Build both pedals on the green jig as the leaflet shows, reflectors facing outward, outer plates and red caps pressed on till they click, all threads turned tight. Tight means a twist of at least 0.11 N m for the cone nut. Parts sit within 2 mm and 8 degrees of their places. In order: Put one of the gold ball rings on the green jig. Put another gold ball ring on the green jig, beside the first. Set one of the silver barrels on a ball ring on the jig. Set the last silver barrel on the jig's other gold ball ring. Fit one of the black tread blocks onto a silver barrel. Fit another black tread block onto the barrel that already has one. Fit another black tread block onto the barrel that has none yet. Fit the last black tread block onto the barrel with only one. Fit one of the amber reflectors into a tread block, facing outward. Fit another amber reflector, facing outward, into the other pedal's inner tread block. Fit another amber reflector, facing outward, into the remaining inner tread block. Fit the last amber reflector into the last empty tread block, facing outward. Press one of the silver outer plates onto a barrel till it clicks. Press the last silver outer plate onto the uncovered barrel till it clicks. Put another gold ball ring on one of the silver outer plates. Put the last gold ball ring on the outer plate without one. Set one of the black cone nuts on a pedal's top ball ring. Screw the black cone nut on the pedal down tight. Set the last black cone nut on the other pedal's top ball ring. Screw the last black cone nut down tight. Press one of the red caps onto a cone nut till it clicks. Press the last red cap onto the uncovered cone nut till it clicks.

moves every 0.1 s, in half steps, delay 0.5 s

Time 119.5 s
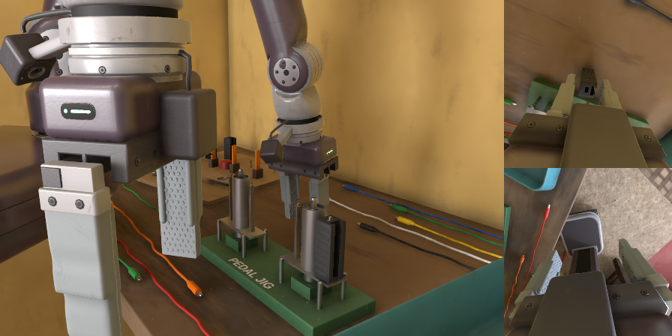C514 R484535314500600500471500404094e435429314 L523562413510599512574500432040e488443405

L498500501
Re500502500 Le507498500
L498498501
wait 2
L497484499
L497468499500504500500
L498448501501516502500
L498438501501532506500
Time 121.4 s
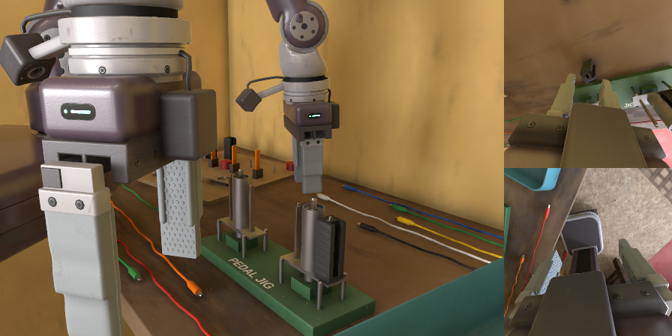C514 R484535314500600500471500404094e435429314 L523549413506600506504506400040e482434407

hold
L498502501500502500500
hold
L497498499
Re488510500 L499500498e490508499
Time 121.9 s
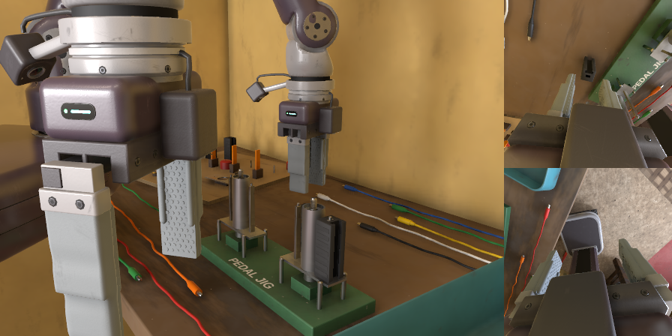C514 R484535314500600500471500404094e435429314 L523550413500600501435501424040e485435409

L497510499
L496522500
L496534500
L497540502
L498532501
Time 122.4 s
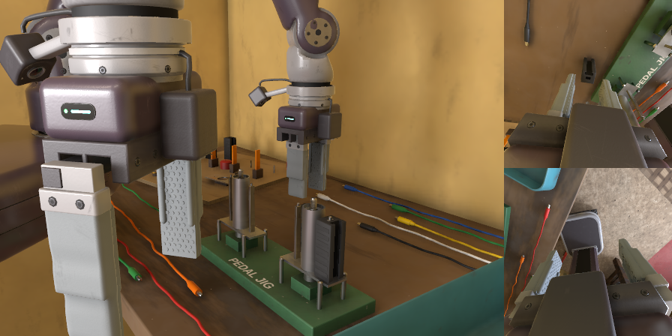C514 R484535314500600500471500404094e435429314 L523551413500600500432500427040e486436409

L497522499
L497510499
hold
hold
L497498499500500500460
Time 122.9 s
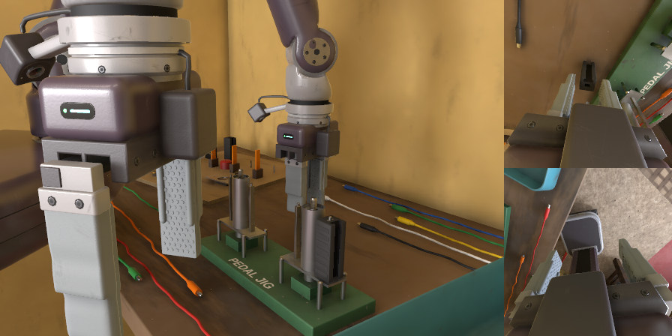C514 R484535314501600500471500404094e434430314 L523559413500600500432500427040e490441410

hold
hold
hold
hold
hold
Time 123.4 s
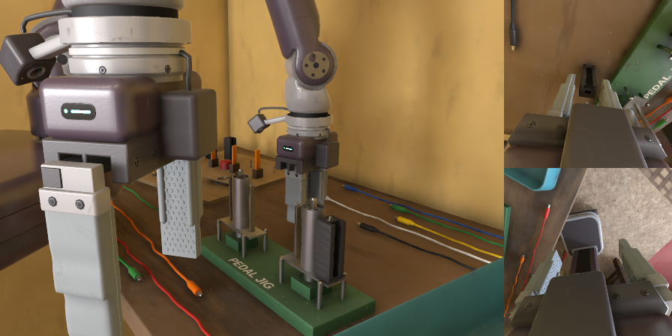C514 R484535314500600500471500404094e434430314 L523562413500600500432500427040e492443410

L497482499
L499462498
L498440497499494498500
L497426492500482500500
L493426478500448500500
L491436463500414500500
L490448457498398501500
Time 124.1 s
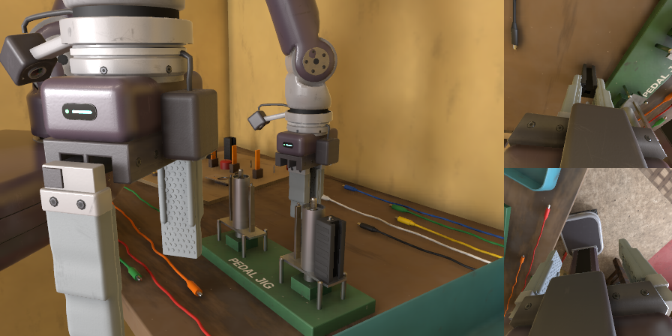C514 R485535314500600500471500404094e434430314 L523560413500600500432500427023e491442410

L490458457498396501500
L490464457498396501500
L490468457498394501500
L490468457498394501500
L490468454500394500500
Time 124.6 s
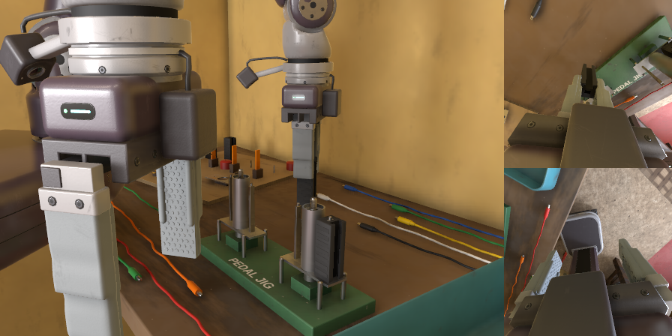C514 R484535314500600500471500404094e434430314 L522542407501600501474501404023e478432406

L490468454500394500500
L490470457497394499500
L491472459497396499500
L490476457500396500500
L490486457500398500500
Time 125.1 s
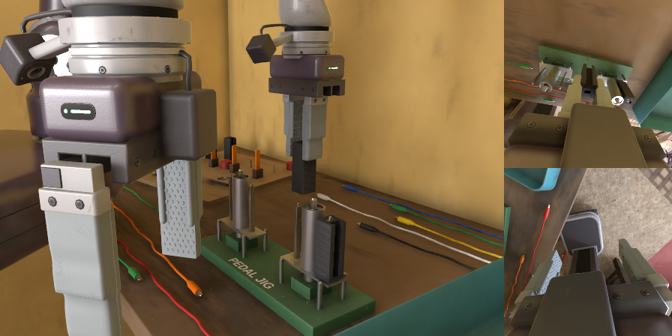C514 R484535314500600500471500404094e434430314 L519533396501600501567500425023e470428402

L490498461499404498500
L493514474499434498500
L494526487498466501500
L498518497
hold
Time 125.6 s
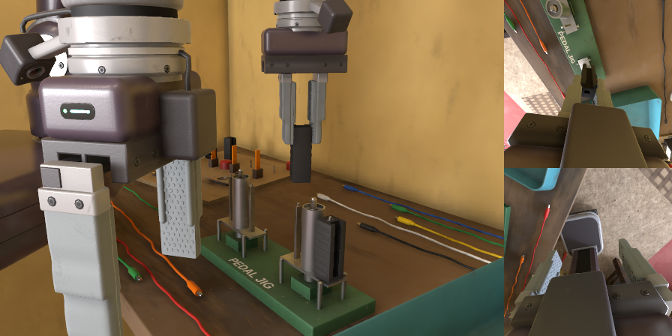C514 R484535314500600500471500404094e434430314 L517526384501600501599499516023e464426399

L498498501
hold
L497498499500498500500
L499502498502496499500
L499506498502496499500
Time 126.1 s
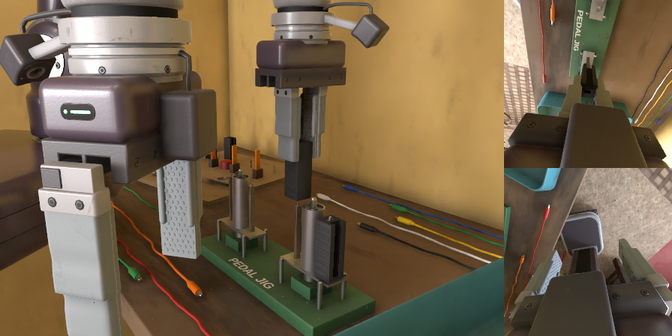C514 R484535314500600500471500404094e434430314 L516530379500600501583499555023e466427396

L499508498500496500500
L497510499
L498510501
L498508501
hold
hold
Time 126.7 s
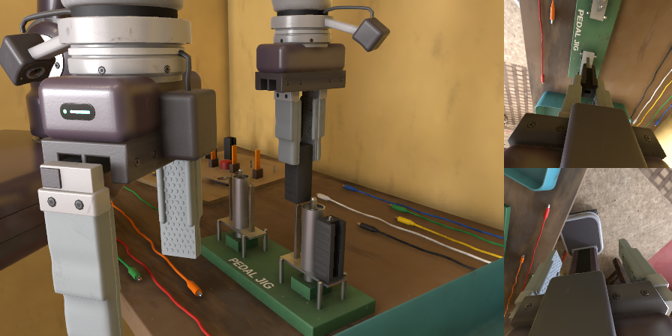C514 R484535314500600500471500404094e434430314 L516531379501600501582499557023e467428396

hold
L498514501
L498530501
L498542501
L498548501
L497550502
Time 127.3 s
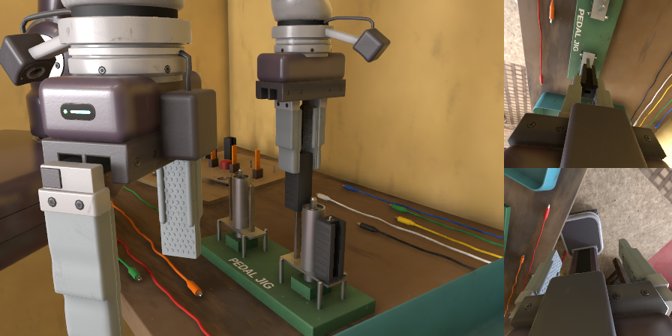C514 R484535314500600500471500404094e434430314 L516533379500600501582499558023e468428395

L497544502
L498530501
L498516501
L497506499
hold
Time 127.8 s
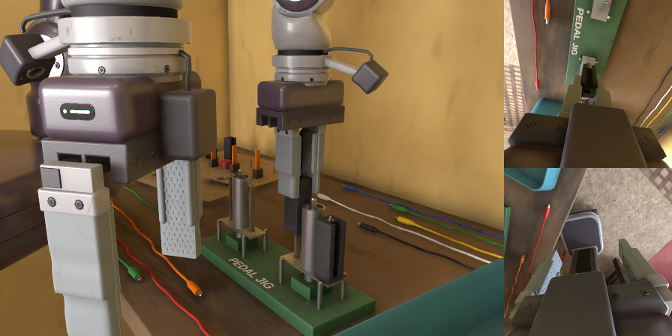C514 R484535314500600500471500404094e434430314 L516542379500600501582499558023e474432393

hold
L498498501500500500514
hold
hold
hold
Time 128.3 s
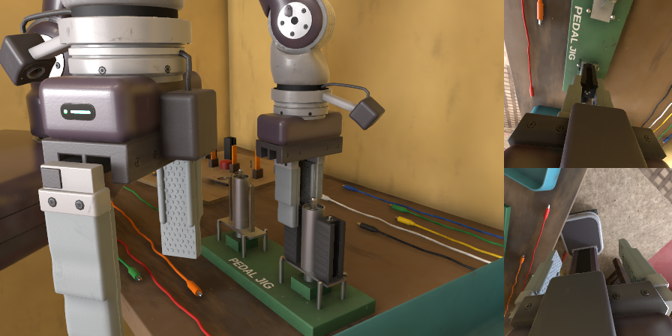C514 R484535314500600500471500404094e434430314 L516550379500600501582499558023e479435391

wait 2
L497482499
L497460499
L497434499
L500418507500502500500
L501432542503512501500
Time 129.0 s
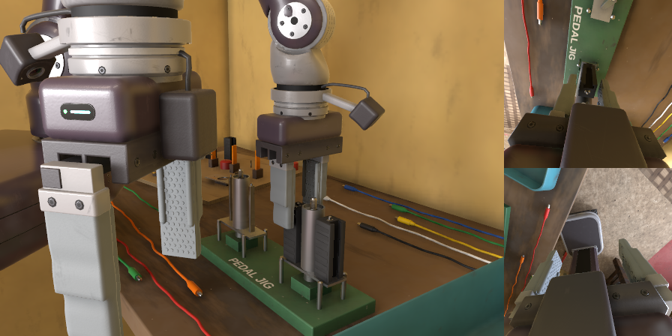C514 R484535314500600500471500404094e434430314 L516550379500600501582499558037e479435391

L502456582504520500503
L502482605503524498500
L500496613503526498500
L497502613505526497500
L495504612508524497500
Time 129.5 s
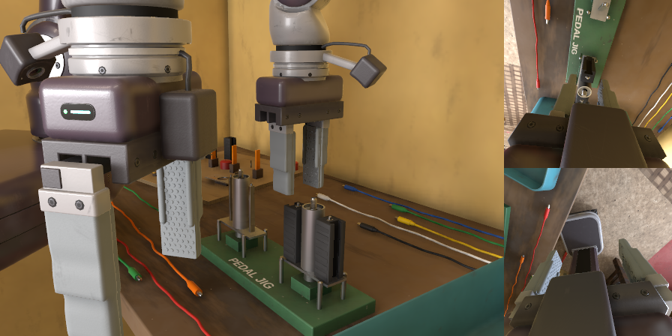C514 R484535314500600500471500404094e434430314 L516537379501600501582499557037e470430395

L492504611508524497500
L490506612506524499500
L486506613506522499500
L481506613508522497500
L479506613508524497500
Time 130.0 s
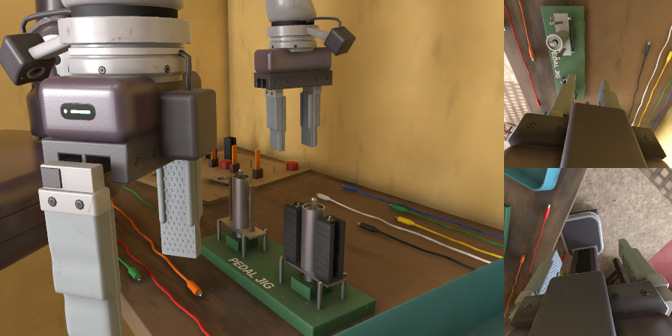C514 R484535314500600500471500404094e434430314 L516532406503600503593496538040e465427405

L478506611509524499500
L475506610509524499500
L474506609509524499500
L472506610509524499500
L469506609509524499500
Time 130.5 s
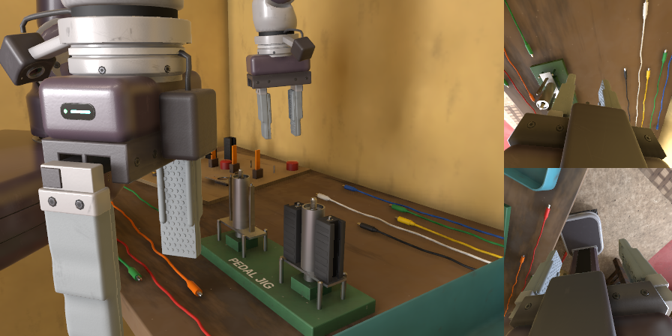C514 R484535314500600500471500404094e434430314 L513533437506600506598493516040e465427415

L469506609509524499500
L469508609509524499500
L469508609509526499500
L468506607510526501500
L468506610510526501500
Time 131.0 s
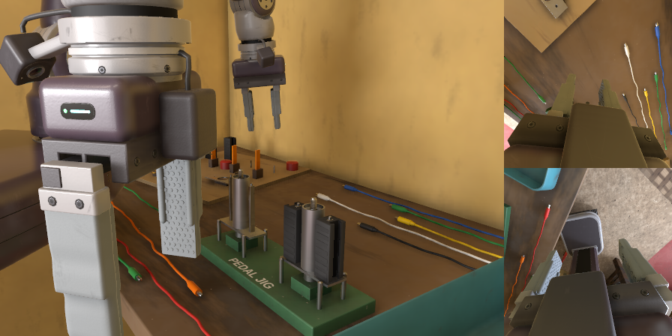C514 R484535314500600500471500404094e434430314 L507535467509599509599491493040e465430427

L468508607510526501500
L469508609510526501500
L469508609510528501500
L469510609512528500500
L470512606512526500500
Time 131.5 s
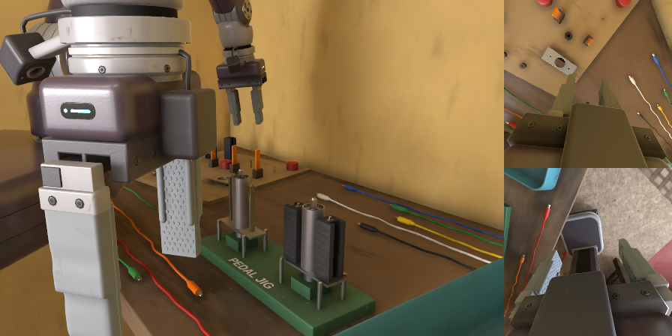C514 R484535314500600500471500404094e434430314 L499537496513598512595492468040e464437443

L471520604510526501500
L474528594510524501500
L484534562509516499500
L493532526
L497518507
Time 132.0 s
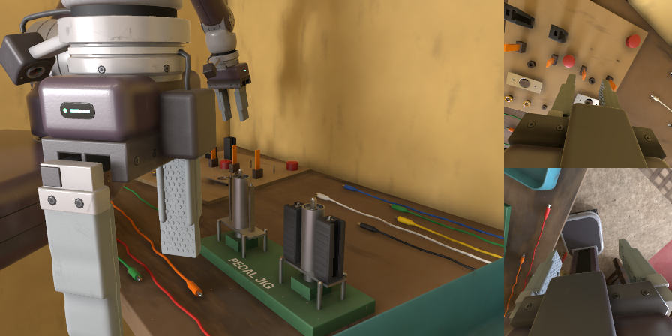C514 R484535314501600500471500404094e434430314 L491539526516598515583495445040e462449461

L497504499503500501500
hold
hold
hold
hold
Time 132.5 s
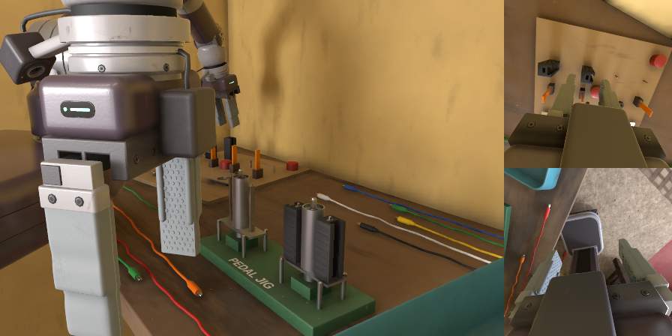C514 R484535314501600500471500404094e434430314 L486546546518597518572499431040e459465473

L501498497
hold
L501498497
hold
hold
L502512496
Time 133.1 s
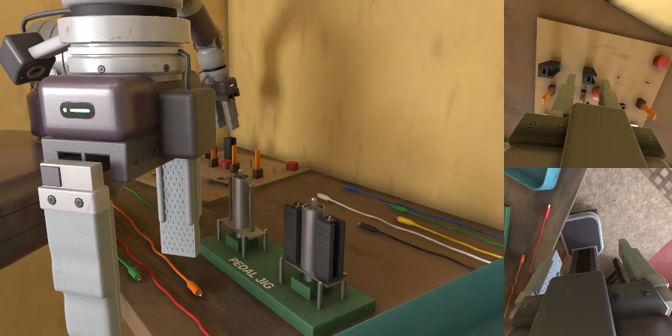C514 R484535314501600500471500404094e434430314 L486548546518597519572500431040e459465474

L505528497501500502500
L503540498
L501542497
L499534498
L498524497
L499510498
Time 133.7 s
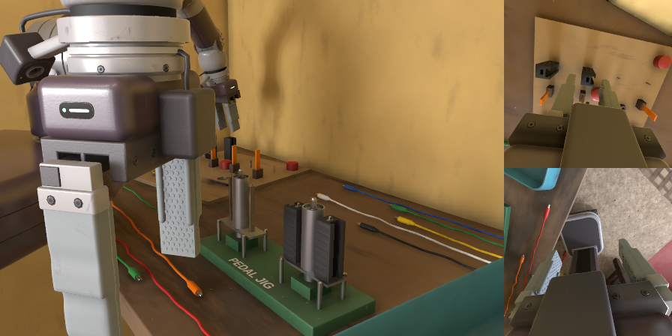C514 R484535314501600500471500404094e434430314 L486550546518597519572500431040e460466474

L499502498
hold
L499498498500500500460
hold
hold
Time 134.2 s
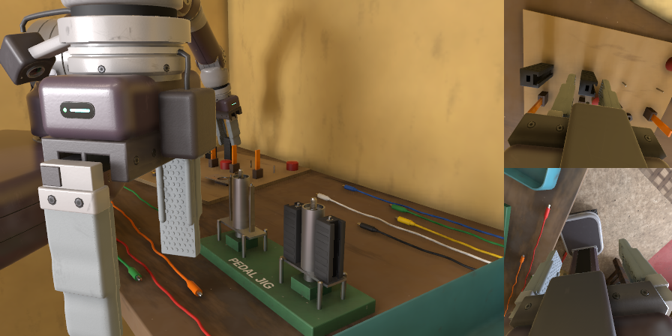C514 R484535314501600500471500404094e434430314 L487560546517597519572501431040e461471476

hold
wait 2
L499480498
L499462498
L501438497
L501424490
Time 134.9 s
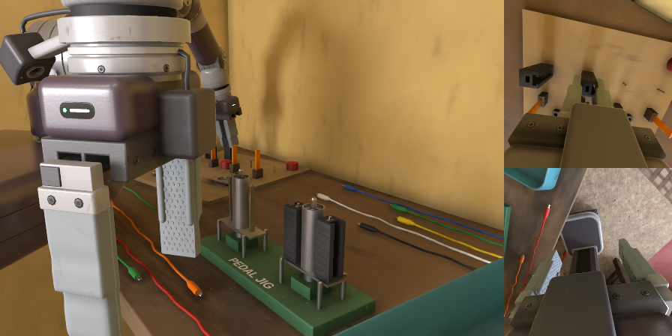C514 R484535314501600500471500404094e434430314 L487560546517597519572501431023e461472476

L506416468500498500500
L515422441498492501500
L522444415498488501500
L528472398498488501500
L529492392496488500500
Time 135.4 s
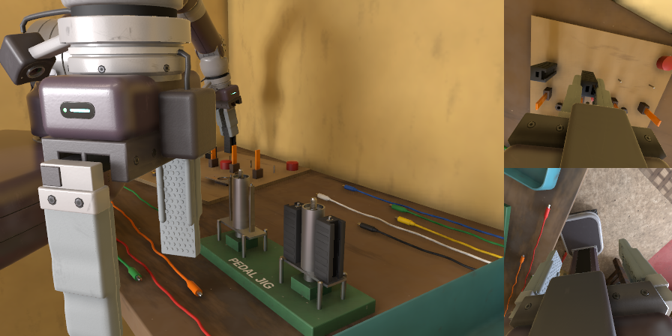C514 R484535314500600500471500404094e434430314 L487550546517596520572501431023e460467474

L528504390496486500500
L526510391497486499500
Re500502500 L528510390498486501500e515462445
L528508390498486501500e516468447
L528510390497486499500e514476447
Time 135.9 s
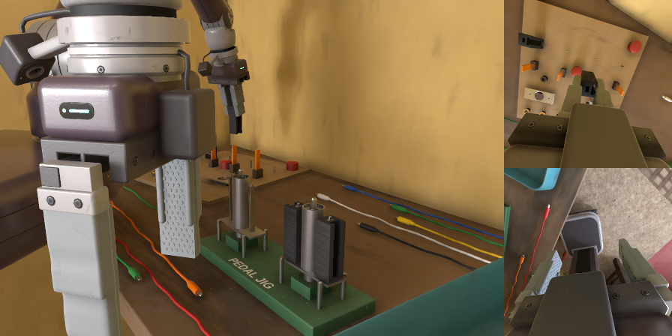C514 R484535314500600499471500404094e434430314 L492536526515596521578501438023e462448459

L528512390497486499500e514482447
L529510392497486499500e515484448
L528510390497486499500e515488448
L526510391498486501500e515492448
L527512389498486501500e517494452
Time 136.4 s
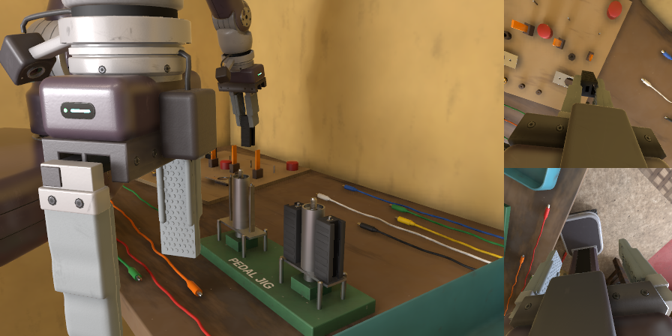C514 R484535314500600499471500404094e434431314 L500539497512597523586501449022e465437443

L527512389499488498500
L525514390499488498500
L526516391497486499500
L526524394497486499500
L524536400497488499500
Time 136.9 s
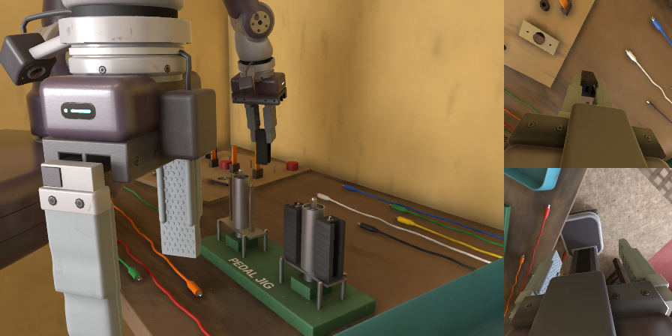C514 R484535314500600499471500404094e433431314 L508542468509597524592501461022e469433428

L518554416497490499500
L514566437499492498500
L507556465
L500538488
L496522498
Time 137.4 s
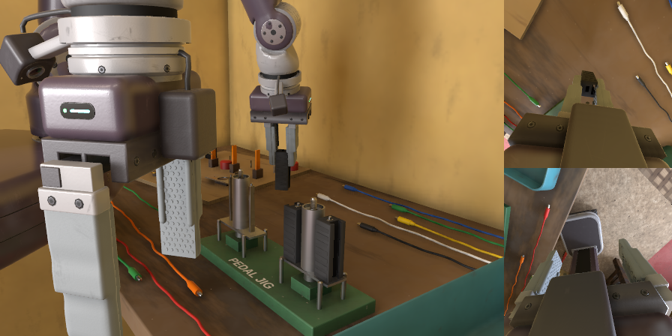C514 R484535314500600499471500404094e433431314 L516547439507596526596501473022e474434415

L497510499499500498518
L499504498
hold
hold
L497498499
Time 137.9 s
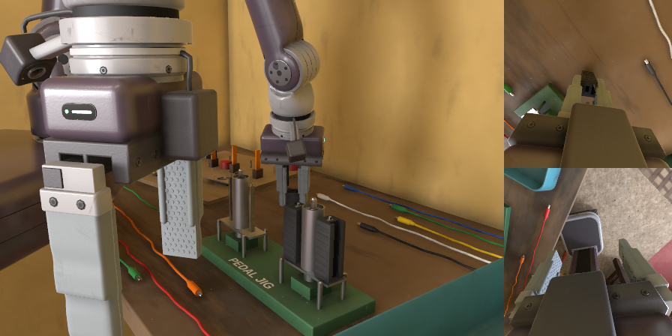C514 R484535314500600500471500404094e433431314 L520561428506596526598500478022e485444410

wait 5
L498498501
hold
hold
L497484499
L497466499501502502500
L497448499499512506500
L499438498495528508500
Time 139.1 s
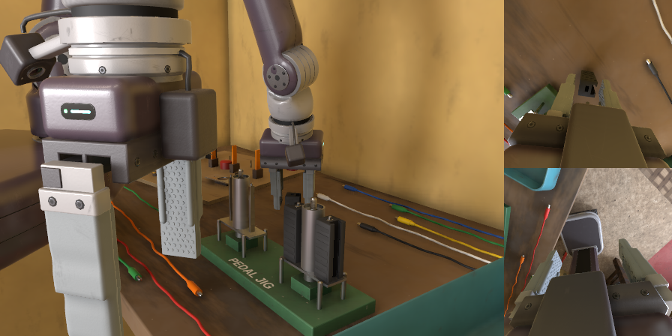C514 R484535314500600500471500404094e433431314 L520562428506597525597499478040e485445410

L500452500493548511500
L498472501493566516500
L498488501492572517500
L500494500492572517500
L500498500490572514500
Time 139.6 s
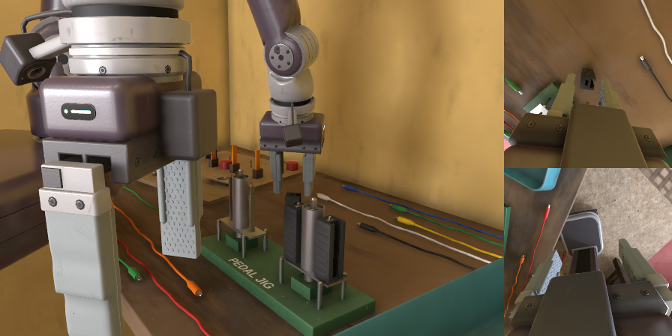C514 R484535314500600500471500404094e433431314 L519554428506597524596502471040e482440409

L499498498490574511500
L497498499491574508500
L497500499491574508500
L498500501490572506500
L500502500489566505500
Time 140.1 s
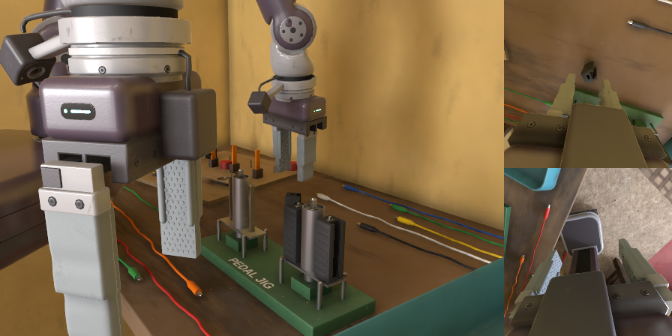C514 R484535314500600500471500404094e433431314 L519548428503599514559509420040e479434412

L497508499492544503500
L497514499498522501500
L497510499500508500500
hold
hold
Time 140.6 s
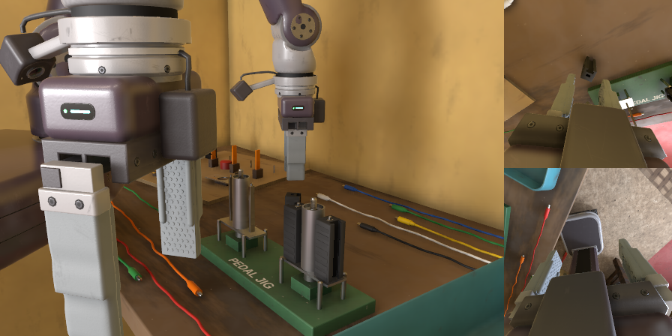C514 R484535314500600500471500404094e433431314 L519549428501600503494503400040e480435415

hold
L497512499
L497526499
L497536499
L497540499502500499500
L497534499
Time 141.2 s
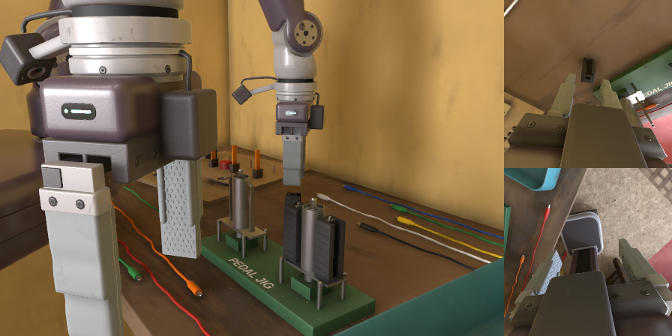C514 R484535314500600500471500404094e433431314 L519551428500600500478500402040e482436417

L497520499
L497510499
hold
hold
L497498499500500500460
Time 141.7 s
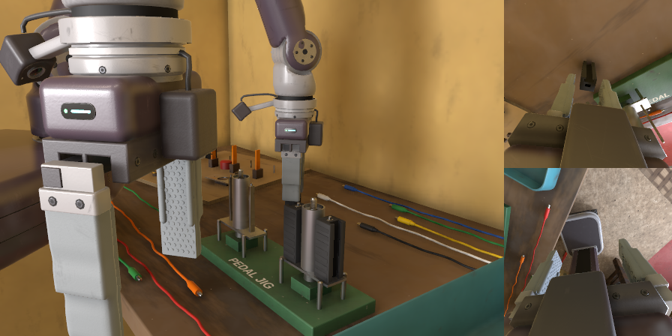C514 R484535314500600500471500404094e433431314 L519559428500600500478500402040e487441418

hold
hold
hold
hold
hold
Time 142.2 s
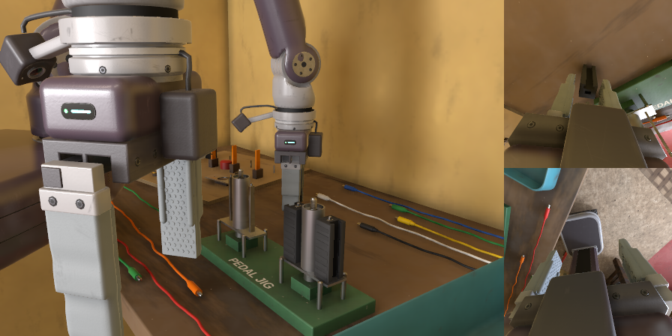C514 R484535314500600500471500404094e433431314 L519562428500600501478501402040e490443419

L499480498
L499462498
L496442498
L496424493500504500500
L487412475500520500500
L475410457500536500500
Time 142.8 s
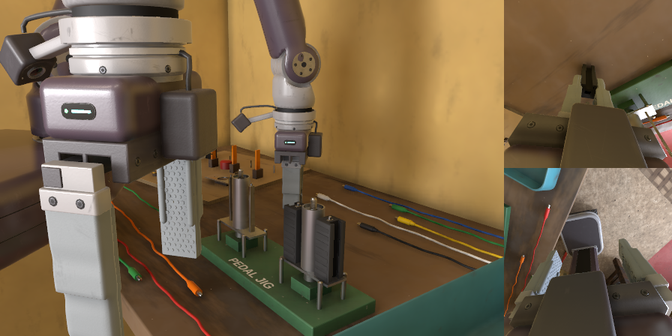C514 R484535314500600500471500404094e433431314 L519562428500600501478501402023e490443419

L466414441498546501500
L460420433499552503500
L456426431499554503500
L452434431498554501500
L451470434498550501500
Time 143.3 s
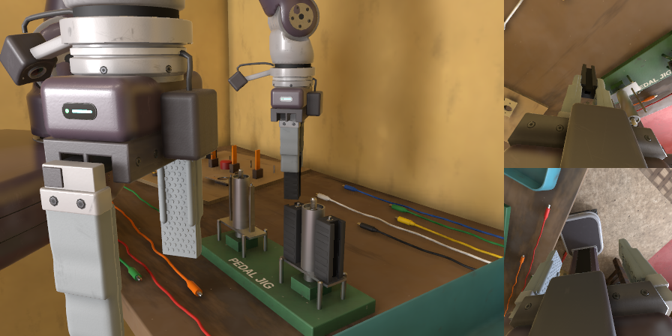C514 R484535314500600500471500404094e433431314 L517543425501600501468502405023e477433414

L454508442499546503500
L472530466498528504500
L490534488497510502500
L498522497
hold
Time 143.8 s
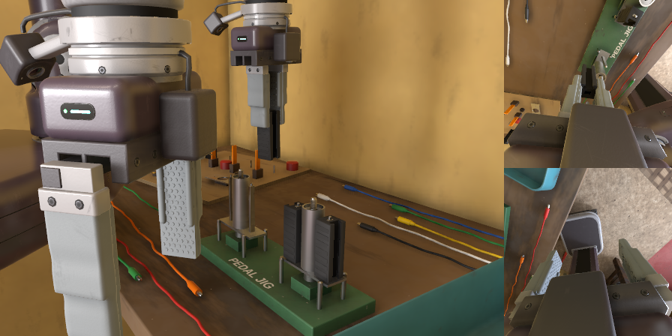C514 R484535314500600500471500404094e434431314 L506524407502600502428503431023e453423405

hold
hold
L498504501
L499510503
L499512503
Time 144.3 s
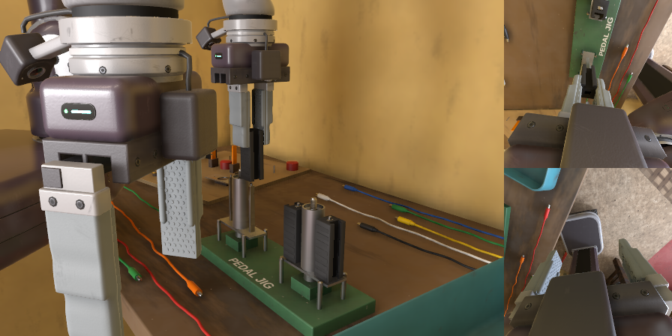C514 R484535314500600500471500404094e433431314 L502530400500600501417501445023e453424404

L500510500
L499508498
L497506499
L498504501
hold
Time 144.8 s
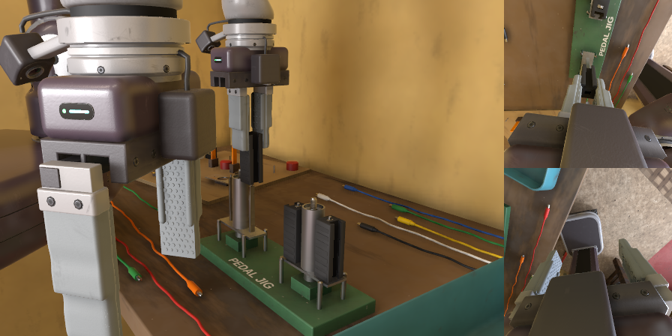C514 R484535314500600500471500404094e433431314 L501532400500600501417501445023e454424404

hold
hold
L497512499
L497528499
L500542500
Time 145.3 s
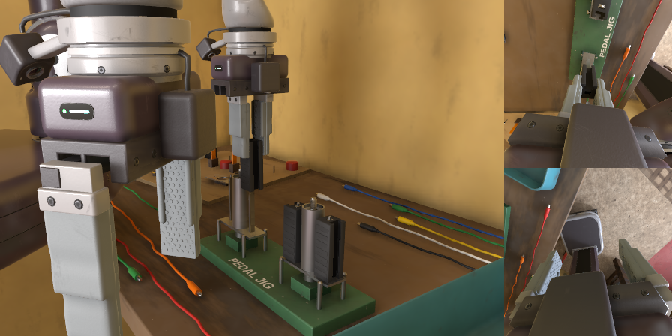C514 R484535314500600500471500404094e433431314 L501534400501600501417501445023e456424404

L500550500
L498550501
L498544501502500499500
L498530501
L498516501
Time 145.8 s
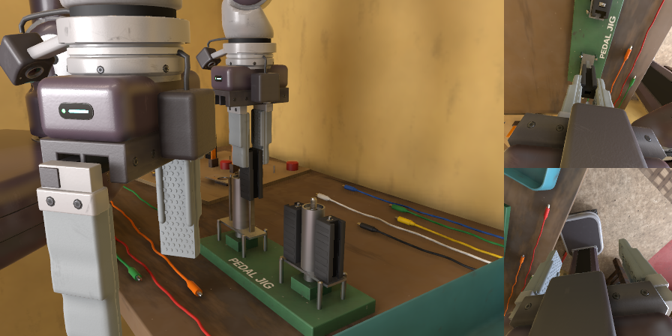C514 R484535314501600500471500404094e433431314 L501538400500600501417501445023e459425404

L498506501
hold
hold
L498502501500500500514
hold
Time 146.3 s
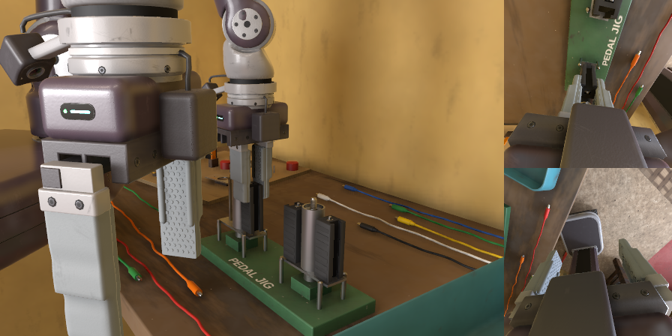C514 R484535314500600500471500404094e433431314 L502550400500600501417501445023e470430402

hold
hold
hold
hold
L500482500
L500462500
